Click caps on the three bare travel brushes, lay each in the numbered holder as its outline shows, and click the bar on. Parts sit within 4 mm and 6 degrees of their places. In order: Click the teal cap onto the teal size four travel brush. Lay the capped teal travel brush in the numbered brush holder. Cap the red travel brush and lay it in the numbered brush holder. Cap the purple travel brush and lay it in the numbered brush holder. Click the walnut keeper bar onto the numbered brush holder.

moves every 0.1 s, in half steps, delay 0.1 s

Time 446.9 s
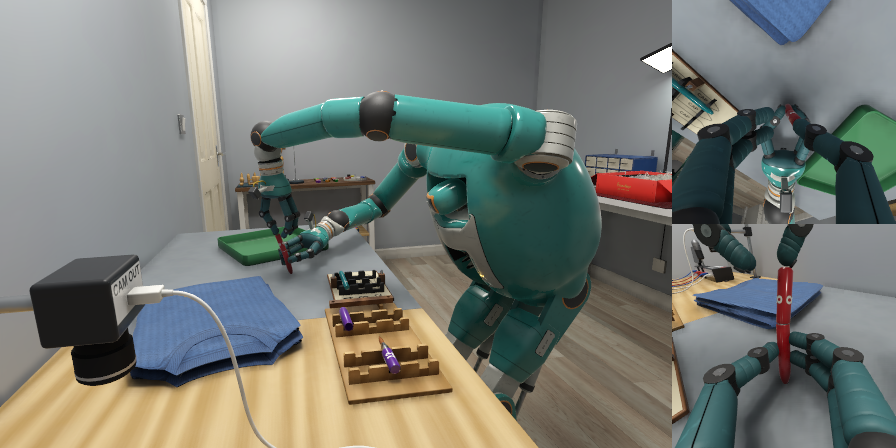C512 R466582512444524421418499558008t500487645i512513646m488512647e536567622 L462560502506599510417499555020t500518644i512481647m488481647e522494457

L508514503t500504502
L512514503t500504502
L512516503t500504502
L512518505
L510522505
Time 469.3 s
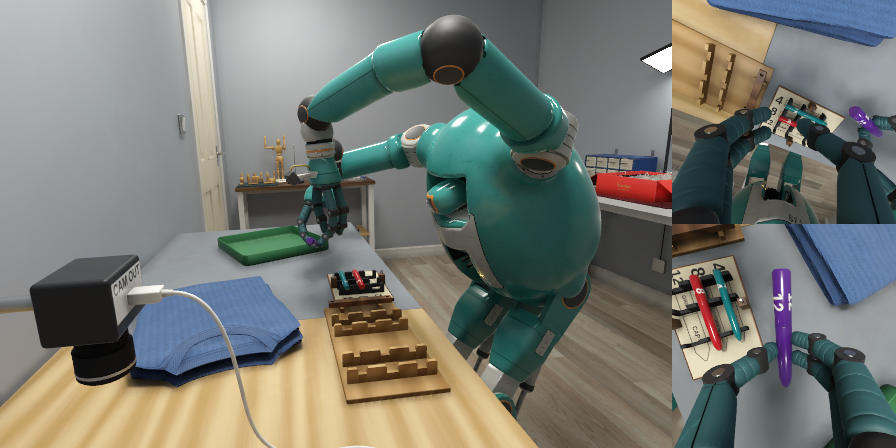C512 R490567498482594472402484510011t500486645i512514647m488514647e486529583 L499554457506600499457503590027t500522646i512479647m488479647e547474406

R592500464528484504500e482474379 L552568462496536504500
R586512464526486504500e486452385 L542568469496530504500
R578520466522488504500e495442394 L531564478496524504500
R564528475518490503500e504460412 L517556489498514502500
R549534481512492503500e509472431 L508544495
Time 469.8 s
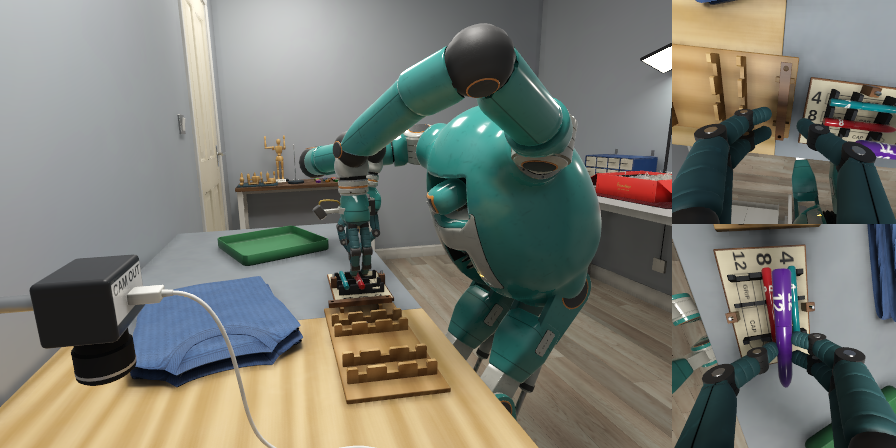C512 R513570489480598493402479492011t500486645i512514647m488514647e483518553 L510571449501600495485505599027t500522646i512479647m488479647e550481399

R529540490508496501500e507494459 L502526498
R512538495e505512484 L500506500500500500500
R504524498
R502508500
hold
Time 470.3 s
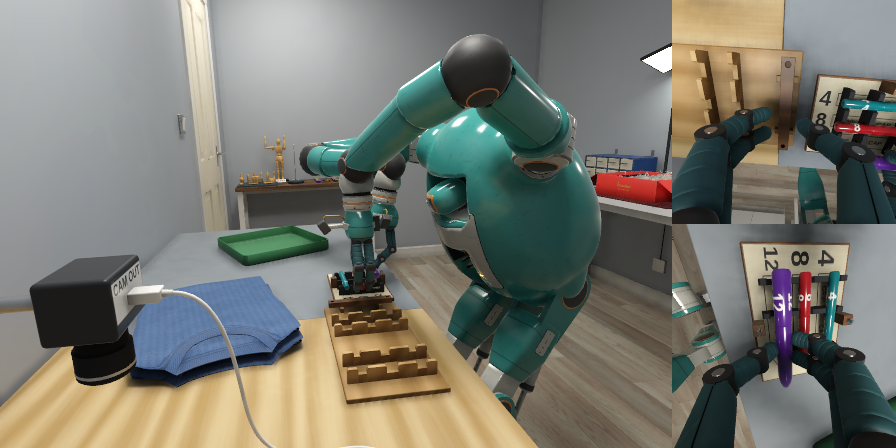C512 R518578487479598498403479489011t500486645i512514647m488514647e485519547 L511576448501600495486505599027t500522646i512479647m488479647e549482399

hold
hold
R498516500498498500500 L496522498
R498532500498496500500 L496542498
R500532502 L498544500e484518507
